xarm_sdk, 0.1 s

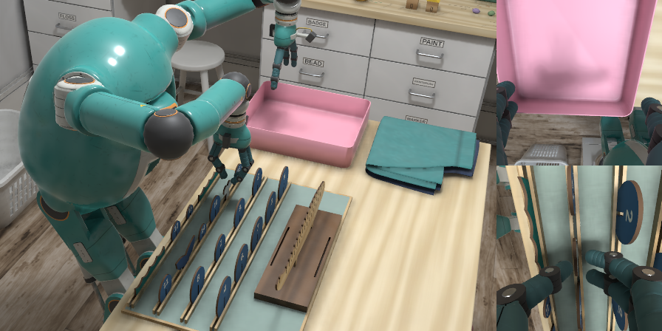R 363 -86 87, -1 -1 -100, 100 1 -1, 13, tips 0 -15 145, 12 14 146, -12 14 146. L 373 287 189, 1 0 -100, 0 -100 0, 126, tips 0 75 145, 12 -74 147, -12 -74 147. Base. Camera 830 -1384 1062, -25 78 -57, 94 33 4
right.set_servo_cartesian([363.4, -86.3, 87.3, -179.2, 0.7, 90.5])
right.set_gripper_position(86)
right.move_thumb(0.0, -15.5, 145.5)
right.move_index(11.5, 14.4, 146.2)
right.move_middle(-11.5, 14.4, 146.2)
left.set_servo_cartesian([372.8, 287.5, 188.8, -179.9, -0.3, -0.1])
left.set_gripper_position(850)
left.move_thumb(0.0, 75.1, 145.4)
left.move_index(11.5, -74.0, 146.6)
left.move_middle(-11.5, -74.0, 146.6)
base.move(0.0, 0.0, 0.0)

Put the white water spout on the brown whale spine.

right.set_servo_cartesian([358.7, -89.0, 81.3, -180.1, -0.8, 90.5])
right.set_gripper_position(85)
right.move_thumb(0.0, -15.4, 144.9)
right.move_index(11.5, 14.7, 146.3)
right.move_middle(-11.5, 14.7, 146.3)
left.set_servo_cartesian([372.7, 287.5, 189.0, -179.9, -0.3, -0.1])
base.move(-0.1, 0.0, 0.0)
